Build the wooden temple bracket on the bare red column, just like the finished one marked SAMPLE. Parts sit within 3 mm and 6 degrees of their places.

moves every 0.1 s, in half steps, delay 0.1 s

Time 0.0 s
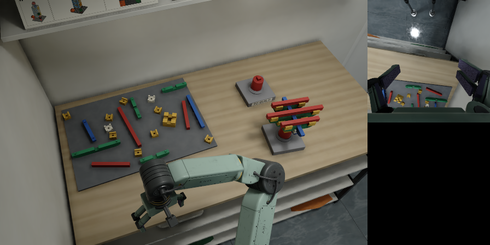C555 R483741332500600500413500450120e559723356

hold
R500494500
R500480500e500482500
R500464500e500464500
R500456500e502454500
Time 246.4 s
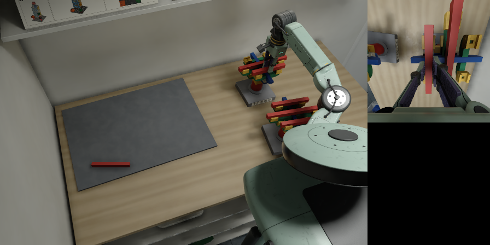C555 R594761507500600500467500594015e629722426

R500508500
R500506500
R500506500
hold
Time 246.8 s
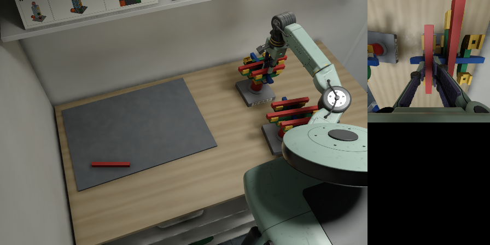C555 R594763507500600500467500594015e629723426

hold
hold
R500500500500500500510
hold
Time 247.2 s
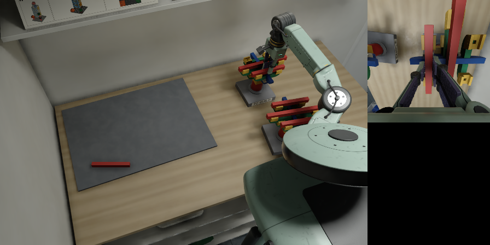C555 R594763507500600500467500594015e629723426

hold
hold
hold
hold
R500486500
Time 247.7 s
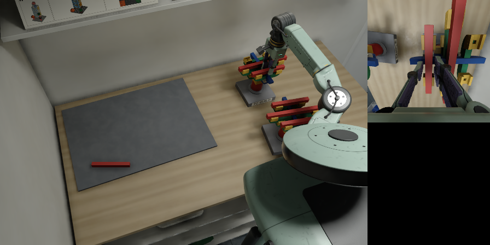C555 R594763507500600500467500594025e629723426

R500472500
R498462498
R500466498
R500478500
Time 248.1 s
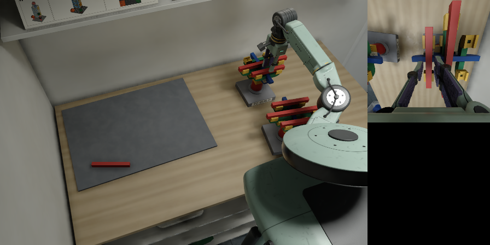C555 R594758507500600501467499594025e628721426

hold
hold
hold
B500498500
B501490500
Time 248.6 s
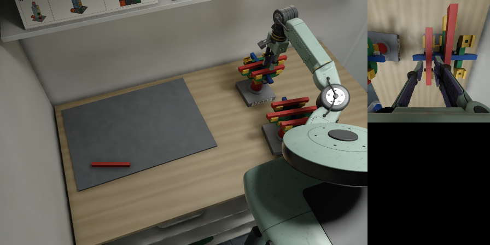C555 R594756507500600500467500594025e627720426

B502480500
B502472501
B502470501
B502474501
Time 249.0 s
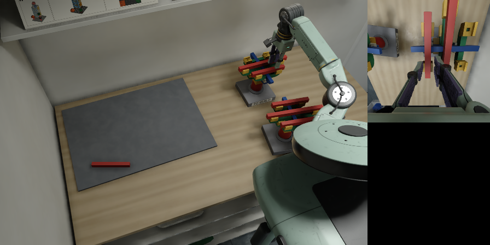C555 R600756509500600500467500594025e633720429

B502482500
hold
hold
hold
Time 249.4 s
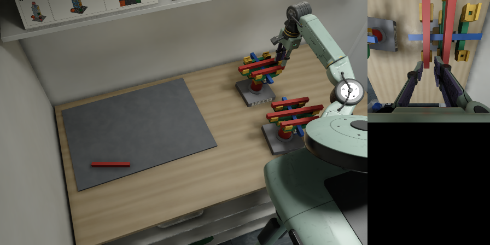C555 R607756513500600500467500594025e641720432

hold
hold
hold
hold
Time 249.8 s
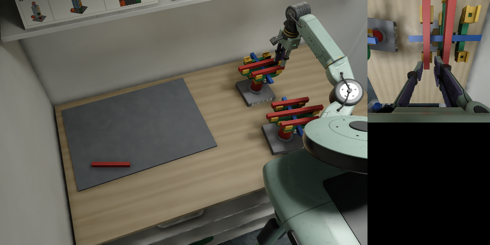C555 R607756513500600500467500594025e640720432

R492492495500500500505
R481486489
R459484477500502500500
R440492468
R420498459500502500500
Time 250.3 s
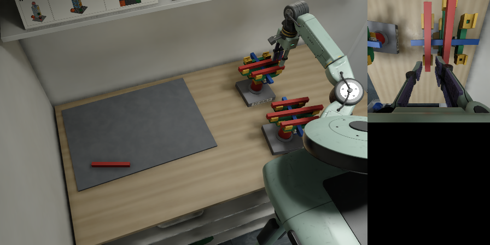C555 R603754510500600500468500595030e640719432

R409500452500504500500
R401502446500504500500e490498505
R397504443500504502500e487508515
R397508445498504502500e479506519
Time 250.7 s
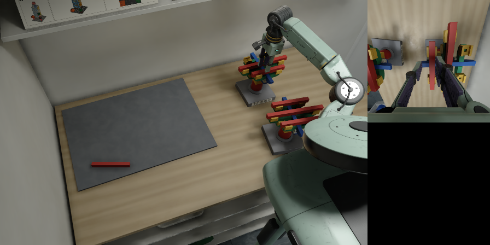C555 R585754500501600501470499595030e638717431

R397508445498506502500
R393508443498506500500e464504524
R397508445500506500500e462514532
R397512445
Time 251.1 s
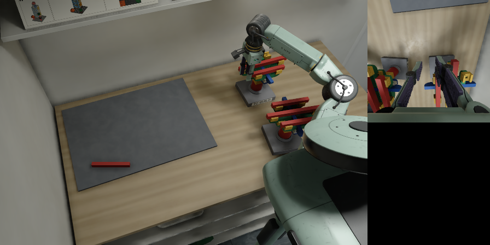C555 R563755489500600501473500596030e633717435

R399512445500504502500
R395512443498506502500e442506528
R393512443498506500500e434518536
R393516445500506500500
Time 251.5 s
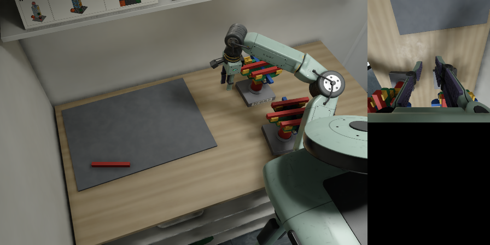C555 R543757477500600501477499597030e622718441

R397514445500506502500
R397514443500506502500
R397516443500506502500e416510521
R395518443500504500500e410524522
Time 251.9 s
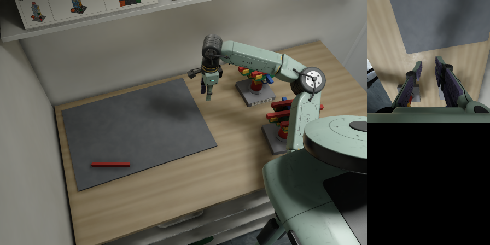C555 R521761465500600500481500598030e607719446

R395520445500506500500e407520516
R397520445500506502500
R397520443500506502500
R399520445500504502500
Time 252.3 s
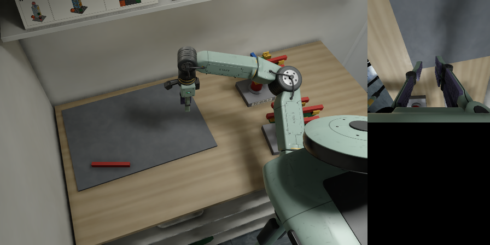C555 R502764455501600500485500599030e588722449

R395522445500506502500
R399524445
R401524446502506500500
R397526445
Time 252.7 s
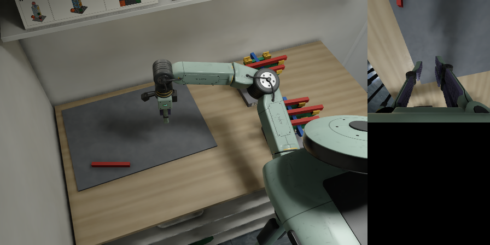C555 R481768444501600500489500599030e568723446

R399528447500506502500
R401532448
R401534448500504502500
R401538448502504502500
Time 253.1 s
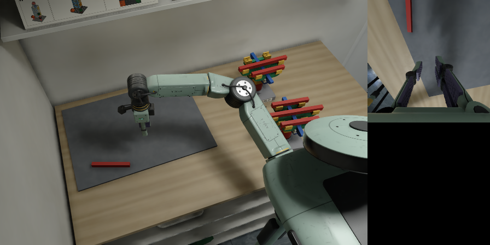C555 R458775431501600500493501600030e547727438

R403540448502506502500
R407546450
R409552452500504502500
R422558461500504502500
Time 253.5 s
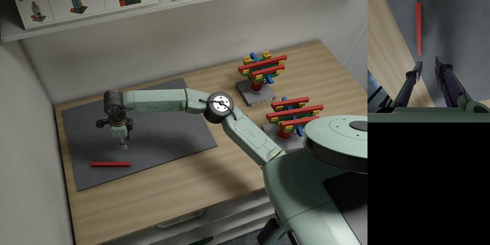C555 R438783419501600500496500600030e527733424

R438558470502504502500
R457554481
R473550488
R486542497
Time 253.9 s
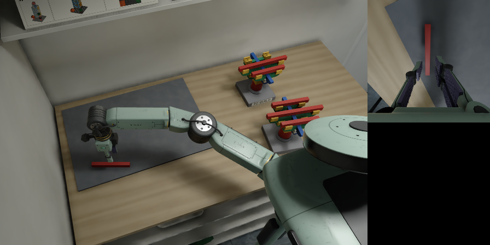C555 R425794412501600500498500600030e515742410

R496528500
R500516502
hold
R500502502500502500500
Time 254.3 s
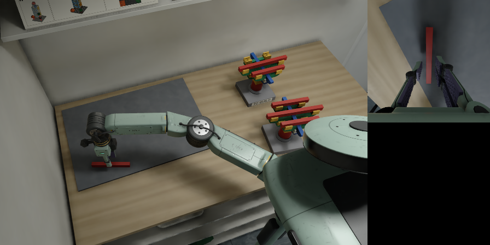C555 R424801411500600500498500600030e514745409

hold
hold
hold
R498512500
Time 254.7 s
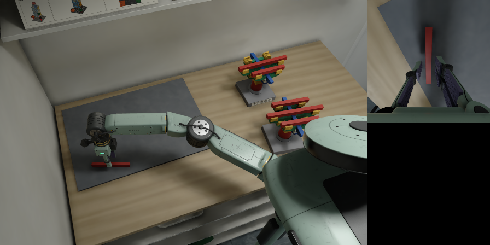C555 R424801412500600500499500600030e514745409

R498526500
R498534500
R500530500
R500524500
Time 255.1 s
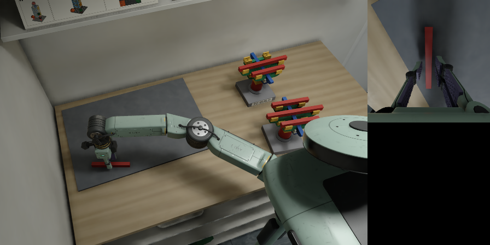C555 R423806411500600500499500600030e513747409

R500520500
hold
hold
hold
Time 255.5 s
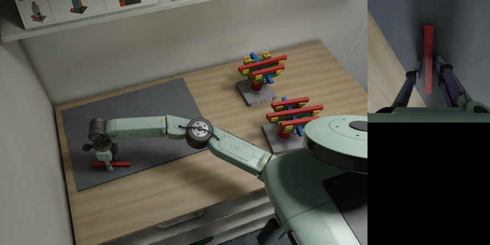C555 R423809411500600500499500600030e514749410

R500500500500500502470
hold
hold
hold
hold
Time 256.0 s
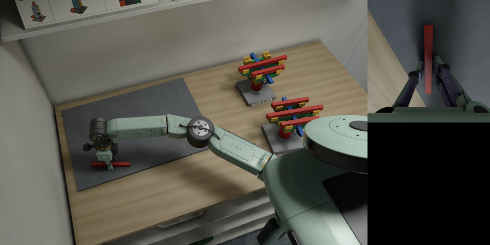C555 R423809412499600500499500600022e514749411

hold
hold
hold
hold
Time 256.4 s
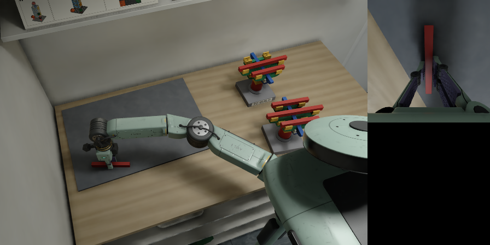C555 R423809412499600500499500600015e514749411

hold
R502480500
R504458502500498500500
R511436509
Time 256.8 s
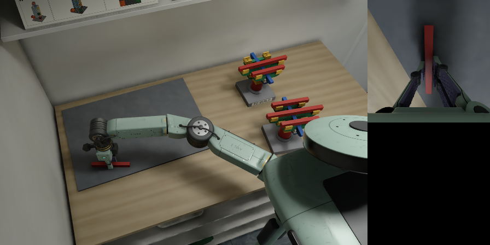C555 R423808411500600500499500600015e514749411

R523424518498496498500
R538418529e534450530
R552416537500496500500e549442547
R565420548500496500500
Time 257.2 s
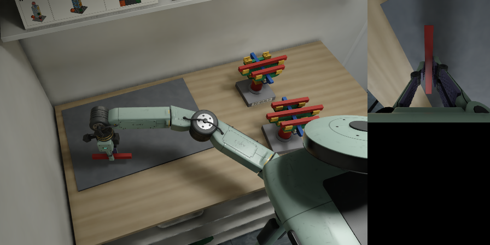C555 R428794415500600500497500600015e518741414

R573430553498494498500
R578438557498496498500
R580448557500496498500
R584452562500494500500
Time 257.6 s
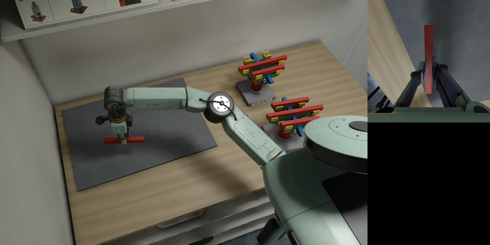C555 R442779425499600500494500600015e532730427

R586456562
R586460564498496498500
R588462564498494498500
R588466566500494498500
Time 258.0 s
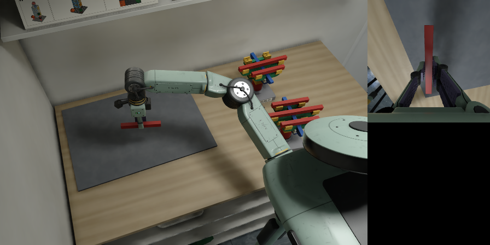C555 R459770438499600500490500600015e549724437

R588470564500494498500
R590472564500494498500
R592474566498494500500
R592476568498494500500
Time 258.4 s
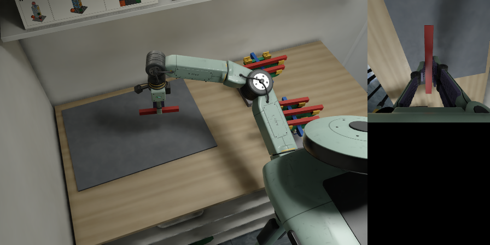C555 R477763451499600500486500599015e566720443

R590478566500494498500
R592480566500494498500
R590480564
R588484564500496500500
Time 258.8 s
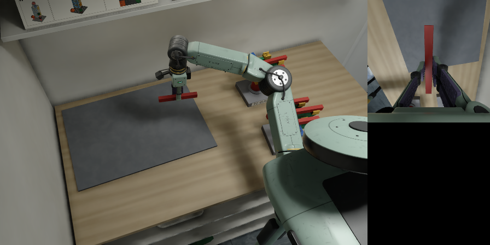C555 R496758465499600500481500598015e582719447

R592486566500494498500
R592486566500494498500
R592486568500494500500
R592488568500494500500
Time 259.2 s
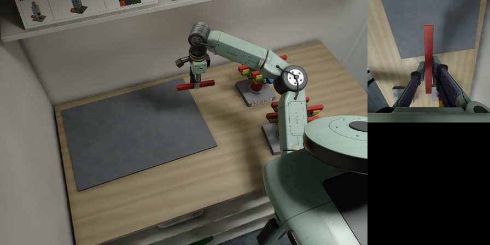C555 R512756477500600500478500598015e596719447

R592490566500494500500
R590492564500494498500
R592492566
R590494566500496500500
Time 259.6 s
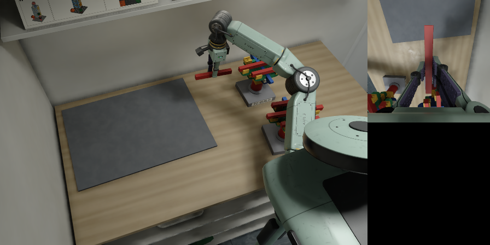C555 R533753492499600499474500596015e606721447

R592496566500494500500
R590498566502494500500
R590498566502496498500
R592500566502496498500
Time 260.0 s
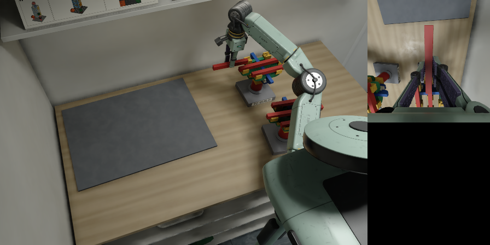C555 R552752506499600499470501595015e612722446

R592504566500496498500
R584506562500496500500
R576508557502496500500
R571512553
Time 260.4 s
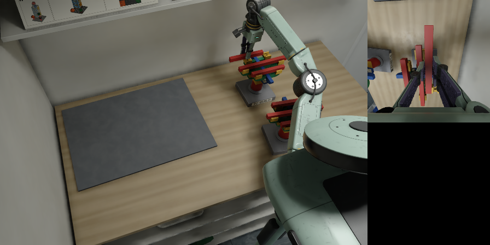C555 R571752520499600499467501595015e612724447

R559514544502498498500
R540518533
R525520522502498498500
R511520511
